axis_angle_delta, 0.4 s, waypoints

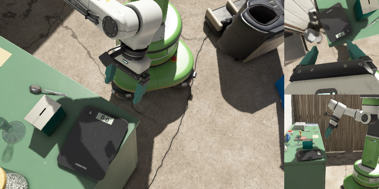R 590 -239 213, 32 -31 -89, -78 -63 -6, 94. Camera 927 -261 917, -40 9 -91, 22 98 0

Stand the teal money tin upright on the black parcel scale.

position: -5.1 -13.5 -3.0; rotation: -0.83 -0.39 0.39 8.2
